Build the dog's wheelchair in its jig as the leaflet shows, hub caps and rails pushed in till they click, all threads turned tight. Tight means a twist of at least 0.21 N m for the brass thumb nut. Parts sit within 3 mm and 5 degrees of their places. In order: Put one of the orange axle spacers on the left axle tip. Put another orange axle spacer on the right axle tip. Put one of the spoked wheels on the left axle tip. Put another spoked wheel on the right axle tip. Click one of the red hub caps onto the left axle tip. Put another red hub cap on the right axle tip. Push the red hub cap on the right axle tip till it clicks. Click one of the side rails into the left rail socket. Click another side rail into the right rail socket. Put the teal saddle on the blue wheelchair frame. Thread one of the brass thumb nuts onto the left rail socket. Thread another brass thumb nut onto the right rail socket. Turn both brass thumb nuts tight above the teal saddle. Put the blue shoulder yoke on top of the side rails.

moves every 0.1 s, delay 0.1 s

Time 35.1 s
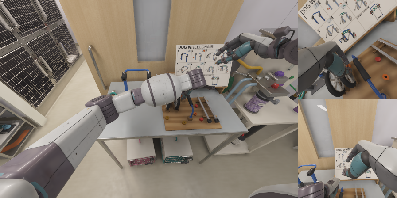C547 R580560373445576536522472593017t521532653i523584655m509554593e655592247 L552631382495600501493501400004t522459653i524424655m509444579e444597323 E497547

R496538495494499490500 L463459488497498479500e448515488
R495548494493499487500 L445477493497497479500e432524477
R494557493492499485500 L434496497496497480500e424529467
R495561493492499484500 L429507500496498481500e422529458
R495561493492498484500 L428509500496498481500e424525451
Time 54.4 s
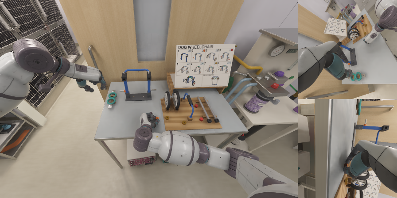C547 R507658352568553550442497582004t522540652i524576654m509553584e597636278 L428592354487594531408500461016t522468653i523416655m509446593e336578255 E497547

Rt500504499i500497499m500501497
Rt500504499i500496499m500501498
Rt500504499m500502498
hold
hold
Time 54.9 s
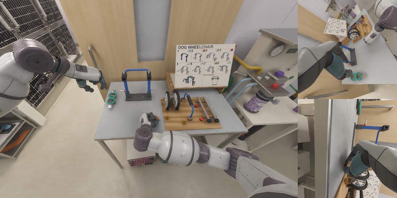C547 R507658352568553550442497582003t522541652i524575654m509555579e597636278 L428592354487594531408500461016t522468653i523416655m509446593e336578255 E497547

hold
R500496500
R500488500
R500478501499500502500
R500469503497501505500
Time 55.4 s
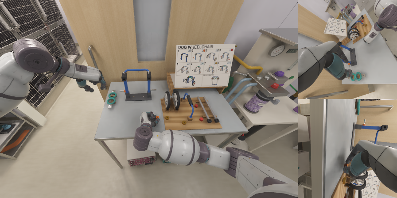C547 R507655352568553550442497582003t522541652i524575654m509556579e596636279 L428592354487594531408500461016t522468653i523416655m509446593e336578255 E497547

R502462512494503512500e500493511
R504457523490505521500t501505499i501495499e500492513
R508457536488507527500t501506498i501493498e500492513
R511461545487509529500t501508498i501492498e498493512
R514464551487509530500t501506499i501494498e496493513
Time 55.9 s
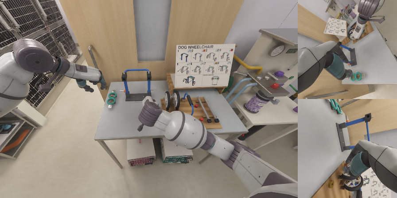C547 R509636362550579535451492587002t522542652i524574654m509556579e596633284 L428592354487594531408500461016t522468653i523416655m509446593e336578255 E497547

R515464553487509530500t500503500i500497499e493493514
R515469551487509530500t501504499i501496499e490495514
R514471551488510530500t500503499i500497499
R514486547488511529500t501505499i501496499
R513501543488511529500t501506498i501494498
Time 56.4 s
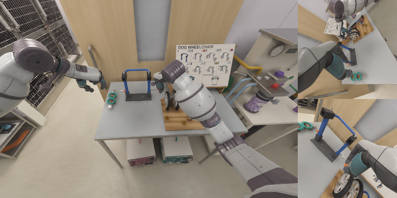C547 R514620388503600508471493595003t522542652i524574654m509556579e591630292 L428592354487594531408500461016t522468653i523416655m509446593e336578255 E497547

R512521538488511529500t501508498i501492498
R510537533488512528500t501509497i501491497
R508544526490511524500t501510497i501490497
R506542521492509519500t501511497i502489497
R504533516495506513500t501512497i502488497
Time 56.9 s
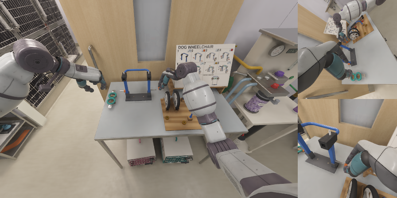C547 R517633405456589490490506599001t522543652i524573654m509556579e582635289 L428592354487594531408500461016t522468653i523416655m509446593e336578255 E497547

R501524511498503506500i502488496
R500514506t502513497i502487496
R499507502500501500500t502511497i502489496
Rt502507498i501494498m500500499
Rt501504499i500496499
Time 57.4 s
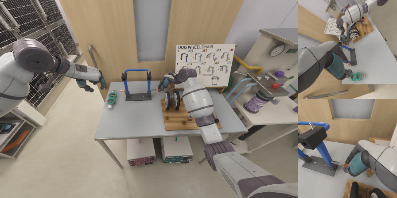C547 R518641409447584489494509599001t521543653i525573654m509556579e579638288 L428592354487594531408500461016t522468653i523416655m509446593e336578255 E497547

hold
hold
Rt501506499i501494499m500500501
hold
hold
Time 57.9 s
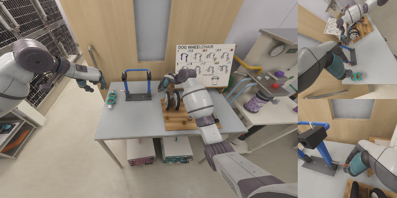C547 R518641409447584489494509599002t522543653i524574655m509556579e579638287 L428592354487594531408500461016t522468653i523416655m509446593e336578255 E497547

Rt501507498i501493498
hold
R499500499500500499500
R496499499501500497500
R494498499501500496500
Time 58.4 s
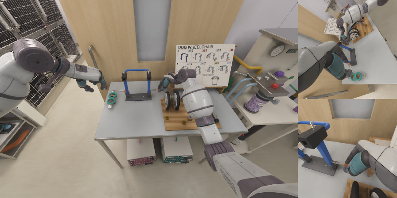C547 R517641409449585489494509599001t522543653i524574655m509556579e578638287 L428592354487594531408500461016t522468653i523416655m509446593e336578255 E497547

R494498499500501496500
R495499499500501496500
R495500499500500497500
R496500500
R497499500
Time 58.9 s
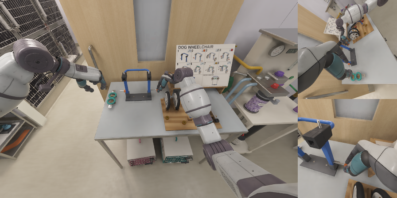C547 R515641408454588490495509599001t522543653i524574655m509556579e578638288 L428592354487594531408500461016t522468653i523416655m509446593e336578255 E497547

R497499500
R496500500
R495500499
R494500499t500503499i500497499
R494500499t500501500i500499500
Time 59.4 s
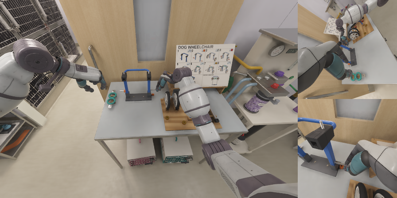C547 R513641408454588490495509599000t522549651i525568653m509556579e577638289 L428592354487594531408500461016t522468653i523416655m509446593e336578255 E497547

R493500500t500499500m500500501
R500500500t501500501i500499500m500500502
R502501500t502501500m500499503
Rm500499503
Rt501503499
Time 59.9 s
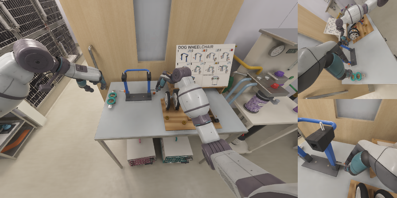C547 R512641408454588490495509599000t522547652i525569654m509555582e576638289 L428592354487594531408500461016t522468653i523416655m509446593e336578255 E497547

Rm500500502
hold
Rt500501500i500499500
hold
Rt501500500i500500501
Rt501500500i500500499
Rt500500499i500500499
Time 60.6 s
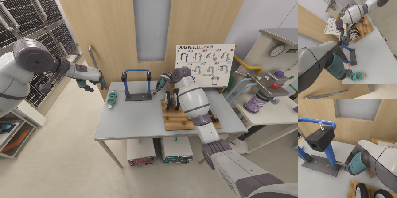C547 R512641408454588490495509599000t522547652i524569655m509555584e576638289 L428592354487594531408500461016t522468653i523416655m509446593e336578255 E497547

Rt500499500
Ri500501500
Rt500499500i500501500
Rt500498500i500503500
Rt500494500i499506500m500500501
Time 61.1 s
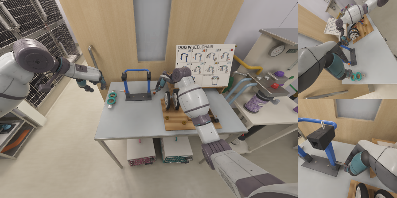C547 R512641408454588490495509599000t522546652i525570654m509555584e576638289 L428592354487594531408500461016t522468653i523416655m509446593e336578255 E497547

Rt500493501i499507501m500499504
Rt500494501m500500506
Rm499500506
R502497500t500498501i500502501m499499504
R505493501i500501500m500500503
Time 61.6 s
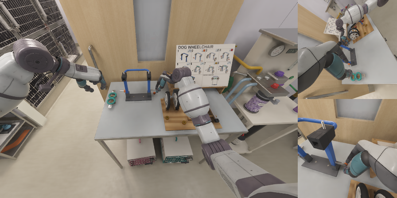C547 R512641408454588490495509599007t522539653i524578655m509554590e576638289 L428592354487594531408500461016t522468653i523416655m509446593e336578255 E497547

R508488502t500499500
R510486502
R509486501
R508488501
R505493501
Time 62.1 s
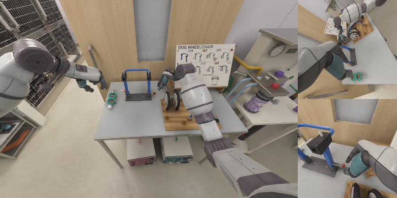C547 R516634409454588490495509599009t521537653i524579655m509554592e578636291 L428592354487594531408500461016t522468653i523416655m509446593e336578255 E497547

R503497501
hold
hold
hold
Re511495502
Re526488504
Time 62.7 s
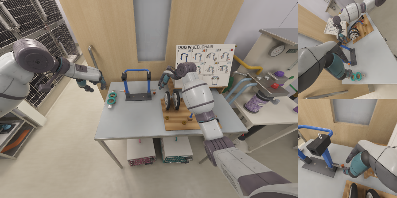C547 R518633409454588490495509599009t521537653i524579655m509554592e579635292 L428592354487594531408500461016t522468653i523416655m509446593e336578255 E497547

Re536482505
Re538479505
Re536477506
Re534475506
Re532474507
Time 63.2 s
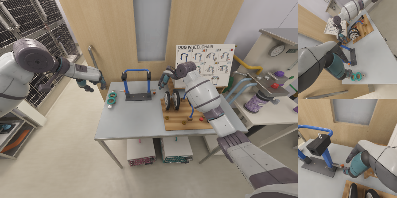C547 R517633409454588490495509599009t521537653i524579655m509554592e595626294 L428592354487594531408500461016t522468653i523416655m509446593e336578255 E497547

Re531473507
Re529472507
Re526471508
R501499501e524471508
Re516479505
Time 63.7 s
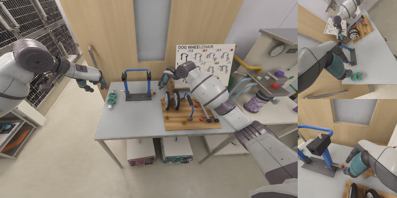C547 R517633409454588490495509599009t522537653i524579655m509554592e611612298 L428592354487594531408500461016t522468653i523416655m509446593e336578255 E497547

R501500500
hold
hold
hold
R500499501
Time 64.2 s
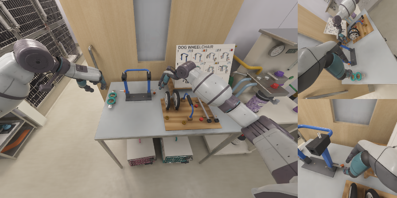C547 R518633409454588490495509599009t521537653i524579655m509554592e615606299 L428593354487594531408500461016t522468653i523416655m509446593e336578255 E497547

R499500506501497499500
R498500512503493497500
R497500521505487496500
R496503526507481494500
R492509522509477493500
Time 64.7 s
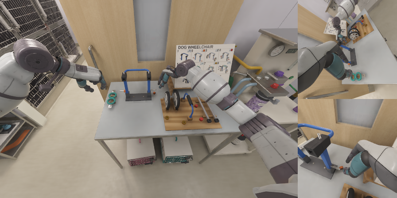C547 R517633414458590489485505599009t521537653i524579655m509554592e612605303 L428592354486594531408500461016t522468653i523416655m509446593e336578255 E497547

R488516512510475492500
R486523499509477493500
R486525491507482495500
R490523491504489497500
R494517495502495499500
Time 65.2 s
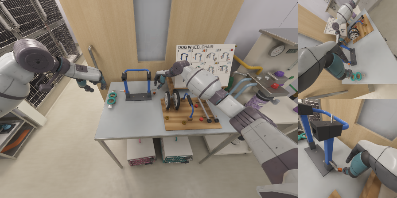C547 R511644418475596489446495584009t521537653i524579655m509554592e604604309 L428593354487594531408500461016t522468653i523416655m509446593e336578255 E497547

R498509498
hold
hold
hold
hold
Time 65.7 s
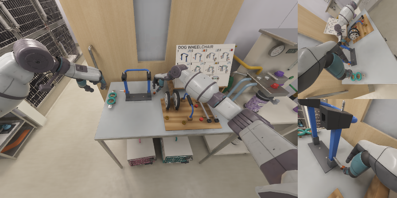C547 R510647417476596490444495583009t521537653i524579655m509554592e604605308 L428592354487594531408500461016t522468653i523416655m509446593e336578255 E497547

R497508500500501500500
R495516500
R494520499e496505499
R495518498
R497514498
R498512498
